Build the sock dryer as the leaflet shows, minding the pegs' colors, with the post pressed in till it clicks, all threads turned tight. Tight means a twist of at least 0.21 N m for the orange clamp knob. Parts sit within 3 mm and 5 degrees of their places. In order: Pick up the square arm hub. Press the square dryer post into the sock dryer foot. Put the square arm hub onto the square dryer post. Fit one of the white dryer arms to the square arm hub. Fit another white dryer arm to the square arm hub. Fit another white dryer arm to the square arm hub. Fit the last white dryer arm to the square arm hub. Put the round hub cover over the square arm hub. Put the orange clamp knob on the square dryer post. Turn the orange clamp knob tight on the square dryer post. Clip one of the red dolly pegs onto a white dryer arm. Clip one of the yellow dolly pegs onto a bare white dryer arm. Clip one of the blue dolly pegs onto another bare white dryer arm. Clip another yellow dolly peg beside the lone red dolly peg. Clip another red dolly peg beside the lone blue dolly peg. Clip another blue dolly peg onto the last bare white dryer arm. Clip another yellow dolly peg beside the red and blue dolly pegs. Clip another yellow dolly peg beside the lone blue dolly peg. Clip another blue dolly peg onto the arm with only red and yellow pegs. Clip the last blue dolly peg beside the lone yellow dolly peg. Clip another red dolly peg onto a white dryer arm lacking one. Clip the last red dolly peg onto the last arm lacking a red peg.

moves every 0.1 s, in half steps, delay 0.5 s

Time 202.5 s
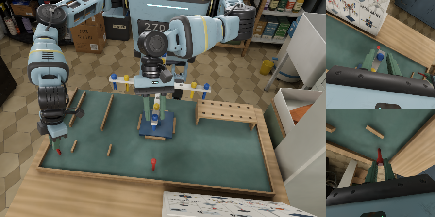C548 R413677354480596482566500425017e407604435 L503630353509586449402499480033e565584418

R592426521501478498500e517452498 L602506554
R589424522501478498500 L607506558501500498500
R588426523500478500500 L607506558e608494533
R590424523500478500500 L607504558
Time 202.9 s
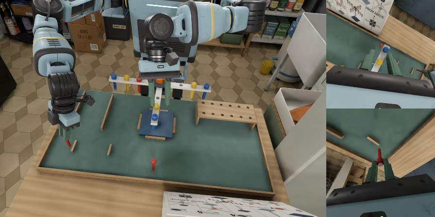C548 R426665357481596480574500433017e405597436 L508622361509586449402498480033e572578419

R590426523500478500500 L607506558
R590426523500478500500 L607506558
R590428523500478500500 L607506558
R593428523501478498500 L608506559501498498500e597518573
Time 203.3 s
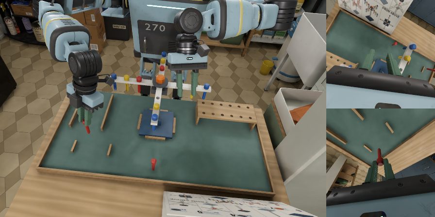C548 R446648361485596477584500446017e409587436 L530623373509586449402499480033e596576423

R593428523501476498500 L607506558e593522583
R595430524500476500500 L605506559
R595436524500476500500 L601506556
R592446524502476501500 L593506550
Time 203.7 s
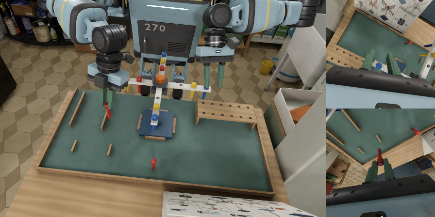C548 R465632366489596475592500461017e416579435 L553624385509586449402499481033e619577433

R580464520500480500500 L571502539
R565488517500484500500 L548502526501500498500
R537512508e524498498 L522502511
R513528502500496500500 L506500502
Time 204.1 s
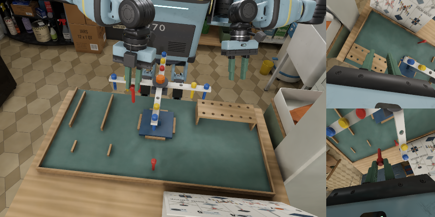C548 R486617371494596474597500478017e428571434 L576625398509586449402499480033e640583452

R503522500
hold
hold
hold
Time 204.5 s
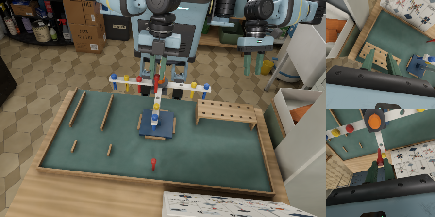C548 R503611376497596473600501492017e440568433 L590626406510586450402499480033e651591468

R500512500500500497500
R500524500498500496500
R498534499
R500538500
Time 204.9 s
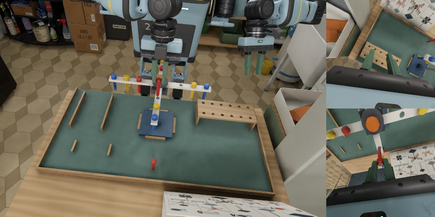C548 R503614376497596473600501493017e441569432 L590626406510586450402500480033e652592469

R500550500501500498500
R500568500
R500568500
R502558501
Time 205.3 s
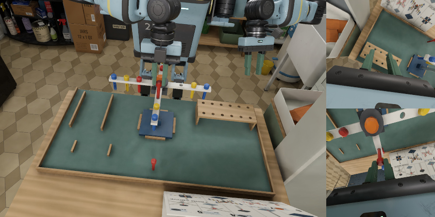C548 R503617376499596472600499493017e439570432 L590626406510586450402500480033e652592469

R502540501
hold
R502510501
R502504501502500501516
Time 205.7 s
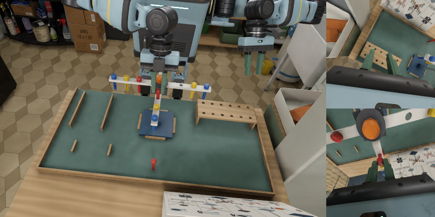C548 R503627376500596471600498493017e437574431 L590626406510586450402500480033e652592469

hold
hold
hold
R499494502
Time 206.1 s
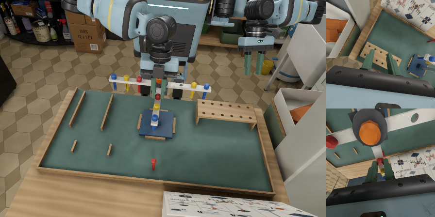C548 R503631375500596472600498493017e437577429 L590626406510586450402500480033e652592469

R498478506
R498460513
R485454524
R468460533
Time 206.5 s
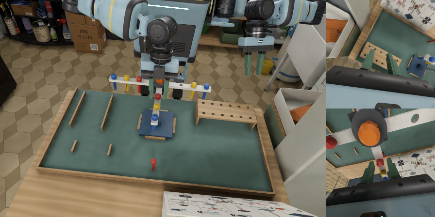C548 R504632376499596472600499493033e437577429 L590626406510586450402500480033e652592469

R439478544e432474527
R418496553
R405506559
R400506563502500501500
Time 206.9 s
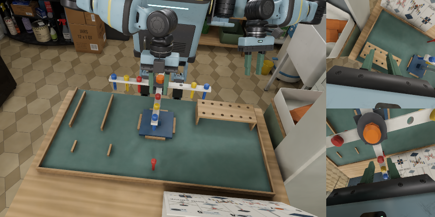C548 R503626378499596472600499493033e437574430 L590626406510586450402500480033e652592469

R401508565
R402508564
R399508564e408514569
R399508564e411516578
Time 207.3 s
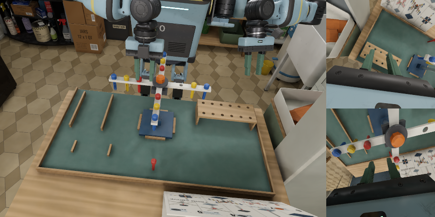C548 R489622388499596472600498493033e423570436 L590626406510586450402500480033e652592469

R400506563502502501500e415524583
R399508564e422536587
R399504564500500503500e427538597
R401508565
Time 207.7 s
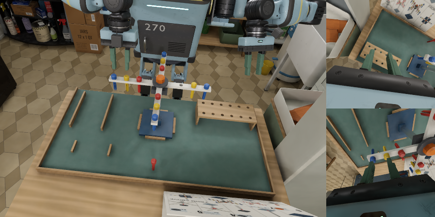C548 R468624402499596472600499493033e400572447 L590626406510586450402500480033e652592469

R407506560
R414506555
R432504541
R454504528
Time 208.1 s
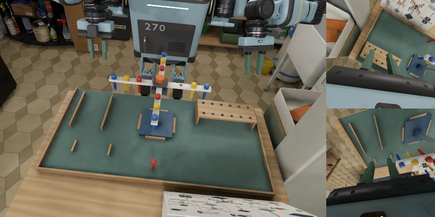C548 R446625416499596472600499492033e382577466 L590626406510586450402500480033e652592469

R478502513
hold
hold
hold
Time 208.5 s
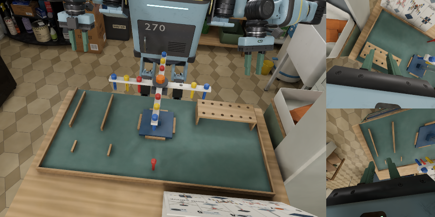C548 R426626429498596472600500492033e369589488 L590626406510586450402500480033e652592469

R500500500
R500498500 L500498500
R500496500e500502497 L500496500e497502498
Re500512493 Le499510494
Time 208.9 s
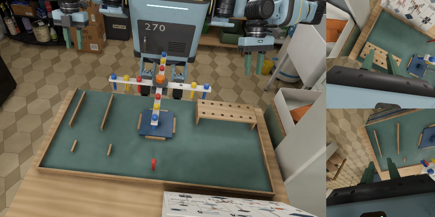C548 R422627431498596473600500492033e367593495 L590626406510586450402500480033e652592469

Re500522490 Le499520492
Re500528487 Le498526489
Re501526486 Le498528489
Re502524487 Le497524488
Re501526486 Le497526488
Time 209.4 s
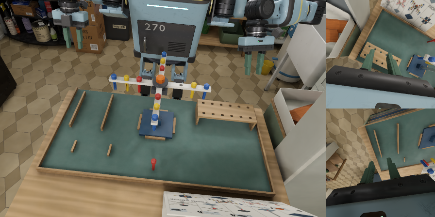C548 R422626431498596473600500492033e367593495 L590625406510586450402500480033e652592469

R500500500e502526484 L500500500e494526488
Re502526484 Le496528489
R500500500e503528482 L500500500e494528485
R500500500e504524485 L500500500e494526485
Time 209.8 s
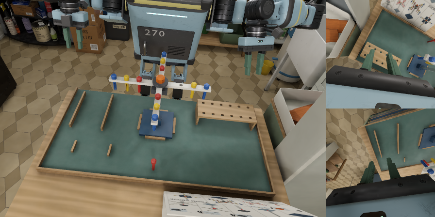C548 R422626431498596473600500492033e367599492 L590626406510586450402500480033e651597467

Re503518490 Le496518489
R500502500 L500502500
Re501502498 Le498502499
hold
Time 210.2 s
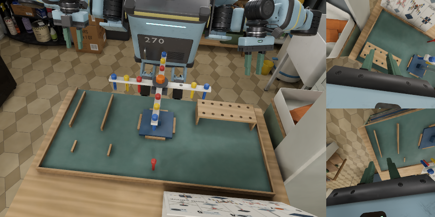C548 R422627431498596473600500492033e367604489 L590626406510586450402500480033e651603464

hold
R500500500
hold
L500500497501498498509
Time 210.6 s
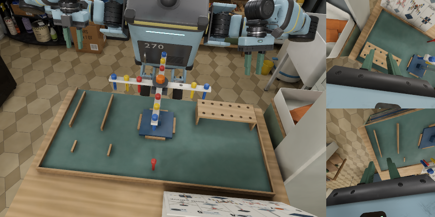C548 R422626431498596473600500492033e368608487 L590625406510586450402499480033e650607462

L493496492504494501500
L481500486510488503500
L463516472522478507500
L445534456533468510500
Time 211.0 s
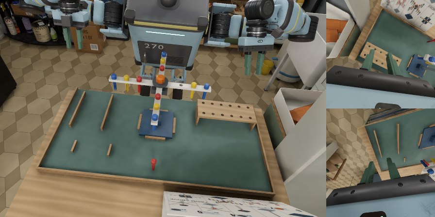C548 R422626431498596473600500492033e368608487 L590626406510586450402500480033e650607462

L429546444538460516500
L419554439542454521500e424486408
L415556436541452526500e426496419
L414556435538452529500
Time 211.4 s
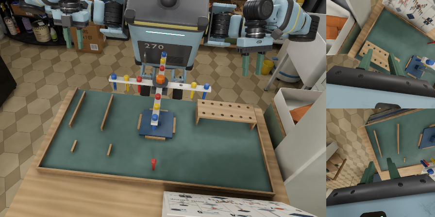C548 R422626432498596473600500492033e368608487 L587626404512589456404500473042e648605459

L412556434533454532500
L411556433531454536500
L409556431528452539500
L409554429523452542500
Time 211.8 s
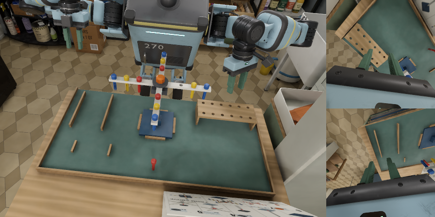C548 R422627431498596473600500492033e368608487 L571636391508599488417500444042e633600439

L408552426519452544500
L409550424515454546500
L409550421512454547500
L410548420508452549500e468562483
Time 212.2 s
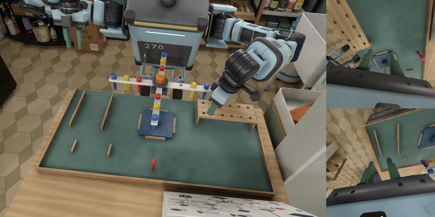C548 R422627431498596473600500492033e368609487 L552648377484598513441501419042e618605424

L416546419504454548500
L428540426500458543500
L445530444499468532500
L466516462496478522500
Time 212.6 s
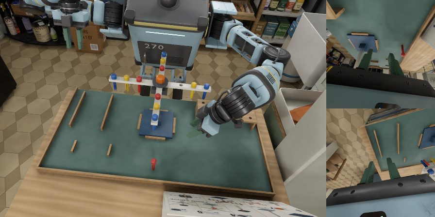C548 R422627431498596473600500492033e368609487 L532660361449585515473500404042e607618416

L484506481
R500500500
L501496498
hold
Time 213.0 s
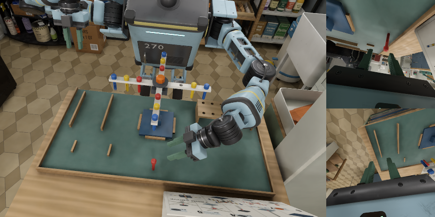C548 R422627431498596473600500492033e368609487 L515670346423564498504501400042e599632412

hold
L488506499
L476514499
L470518500
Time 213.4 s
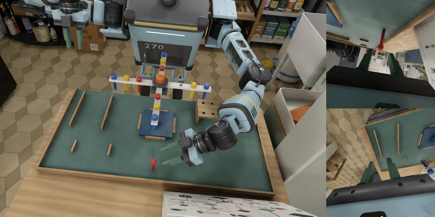C548 R422627431498596473600500492033e368609487 L511672342419558491511500401042e597636412

L474516498
L477516498499500502500
L480516497
L484510498
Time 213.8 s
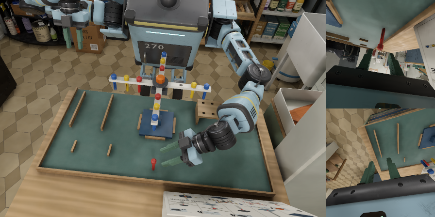C548 R422627431498596473600500492033e368609487 L510672342419558491511500401042e596636412

L491504498500500500467
hold
hold
hold
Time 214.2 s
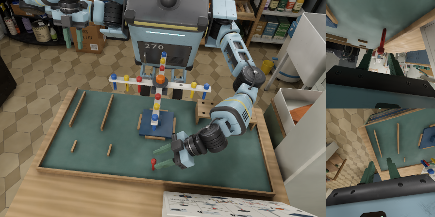C548 R422627431498596473600500492033e368609487 L504676342419558491511499401042e592638411

L502496501
L511480506
L522458511
L539432522
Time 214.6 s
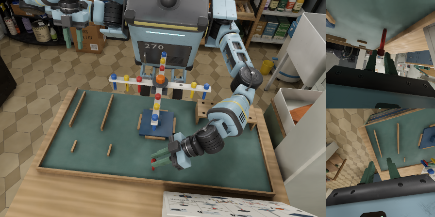C548 R422627431498596473600500492033e368609487 L503677341419558491510499401018e589639411

L553414530
L562404534
L561402536e568446526
L562400537
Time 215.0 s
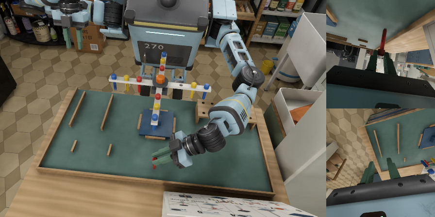C548 R422627431498596473600500492033e368609487 L504674342419558491511499401017e591639411

L562400537
L560402537
L557400540
L554400548
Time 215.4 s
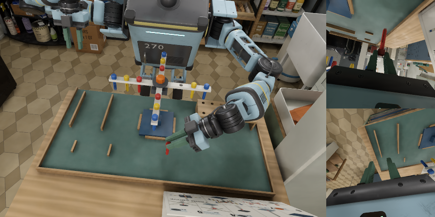C548 R422627431498596473600500492033e368609487 L516655349419558490511499401017e605630414

L546400555
L529408567e535458536
L511422576e532462537
L491450568e522476527
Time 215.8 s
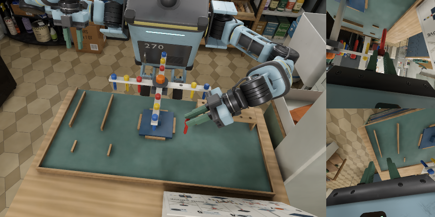C548 R422627431498596473600500492033e368609487 L529633357419558490511499401017e618619421

L478474556
L472494544
L469502542
L458508553500500500500
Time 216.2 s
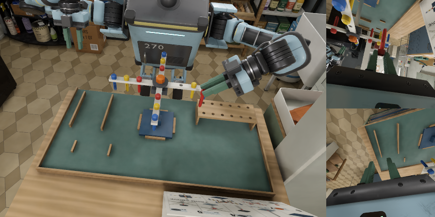C548 R422627431498596473600500492033e368609487 L537612370419558490511499401017e627611429

L450516563
L460526550
L478530529
L492522511
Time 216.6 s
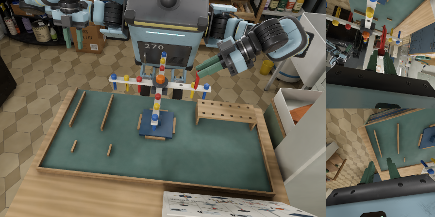C548 R422627431498596473600500492033e368609487 L533608382419558491511499401017e630607433

hold
hold
L500500500
L500502500
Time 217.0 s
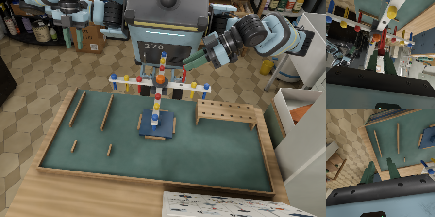C548 R422627432498596473600500492033e368609487 L524612393419558490511499401017e631606434

L500512500
L500522500
L500532500e505506504
L500538500
L500552500
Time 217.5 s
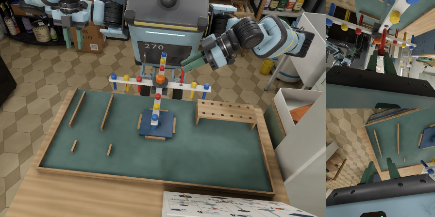C548 R422627431498596473600500492033e368609487 L523614394419558491511499401017e632607434

L498570499
L497570500
L497560500
L499540502
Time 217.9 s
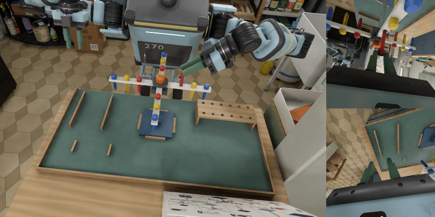C548 R422627431498596473600500492033e368609487 L523618393418557490511499401017e632609435

hold
L498510499
L498506499501500496516
L498504499
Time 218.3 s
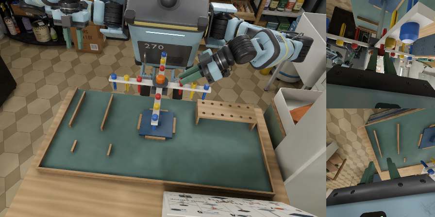C548 R422627431498596473600500492033e368609487 L523628394418556490511499401017e634613435

hold
hold
L503498502
L516488502
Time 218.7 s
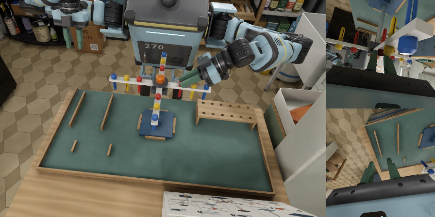C548 R422627432498596473600500492033e368609487 L523630394418557490511499401017e635615436

L530474503
L546454502500496500500
L557436500500490500500e527480538
L564428501500486500500e529476544
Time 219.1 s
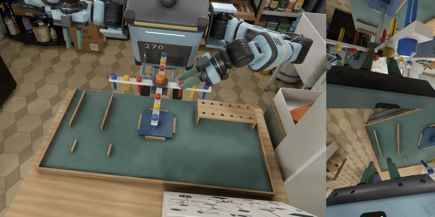C548 R422627431498596473600500492033e368609487 L523631393419558490511499401033e634614435

L568430509500484500500
L573452530502484501500
L576476549502482501500
L570498560500482500500
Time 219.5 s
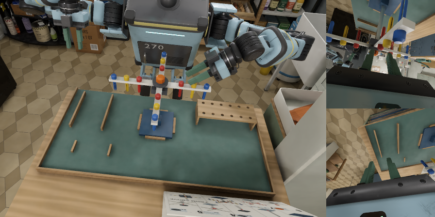C548 R422627431498596473600500492033e368609487 L531623394419558488514499401033e637613439

L557512560500486500500
L540518550501490498500
L525516534501494498500
L511508516
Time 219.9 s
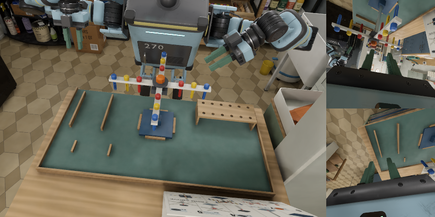C548 R422627431498596473600500492033e368609487 L546611398421557479526499403033e645610450

L504502505
L500500500500500500500
hold
hold
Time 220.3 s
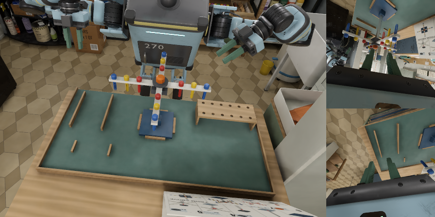C548 R422627431498596473600500492033e368609487 L557613410424557471536499407033e653616467

hold
hold
hold
hold
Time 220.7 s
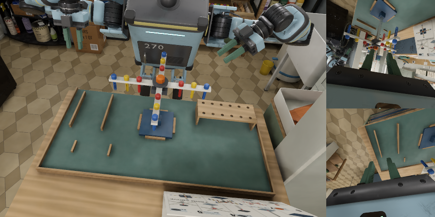C548 R422627431498596473600500492033e368609487 L558614411424557470536499407033e654617470

hold
hold
hold
hold
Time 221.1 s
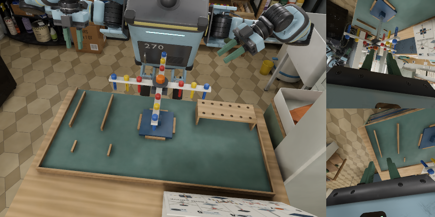C548 R422627431498596473600500492033e368609487 L558614411424557470536499407033e654617470

done
